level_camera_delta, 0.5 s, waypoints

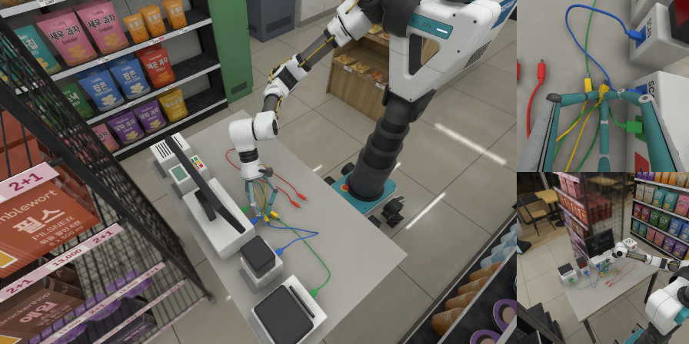R -34 785 406, 16 84 -52, -96 0 -29, 7, tips 0 -14 199, 8 3 197, -4 6 196. Base. Camera 801, -5 80 60, 100 6 0

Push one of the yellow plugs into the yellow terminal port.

R498496501500500500505t500499501i504503502m492501503 B500500500
